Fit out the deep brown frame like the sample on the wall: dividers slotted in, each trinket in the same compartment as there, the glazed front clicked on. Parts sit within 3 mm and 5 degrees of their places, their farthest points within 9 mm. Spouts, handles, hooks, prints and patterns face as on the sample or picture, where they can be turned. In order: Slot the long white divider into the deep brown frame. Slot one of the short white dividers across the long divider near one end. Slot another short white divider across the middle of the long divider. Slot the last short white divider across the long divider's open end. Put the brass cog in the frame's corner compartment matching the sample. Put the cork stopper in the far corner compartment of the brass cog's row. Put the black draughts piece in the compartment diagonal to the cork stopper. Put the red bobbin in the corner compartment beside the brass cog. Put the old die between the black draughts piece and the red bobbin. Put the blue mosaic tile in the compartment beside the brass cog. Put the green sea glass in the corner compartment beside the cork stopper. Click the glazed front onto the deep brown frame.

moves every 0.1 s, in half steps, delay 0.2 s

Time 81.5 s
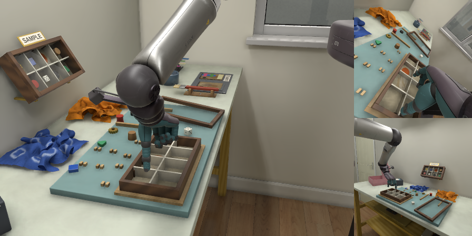C524 R487602417500600500526500597066t515493624i517602625m505544582r490540566l479539559e528506449

hold
hold
R494492515500494500500t500517502i500489502
R483482535500486500500
R463470569500472500500t500515501i500485501
R447464598500460500500t499510500i499489500
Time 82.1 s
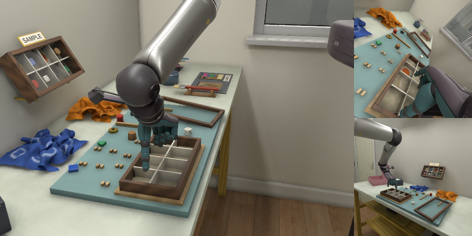C524 R486602418500600500524500597059t515497624i516599625m506543574r490540566l479539559e528506450

R436464623500450500500t499512500i499490500
R433470634501446502500t500512500i500490500
R428478638501446502500i500490500e541472573
R427488639501446502500t500502500i500496500e541488569
R427498639500446500500t500502500i500496500
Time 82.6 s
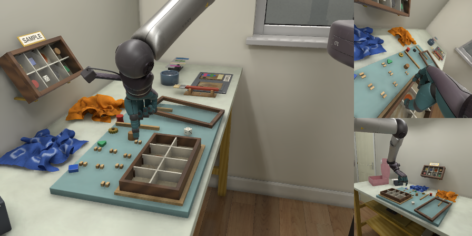C524 R473595441500600500491500600031t515516625i515580626m506543574r490540566l479539559e533497461

R427508637501446502500t500503499i500494499r500500499
R429520631501446502500t501512498i501485498m500500497r500500497l500501498
R435532621501450502500t500500499i500499500m500501500r500499500l500501500
R449546597499458503500t500497500m500500501r500500501
R465556568499468503500
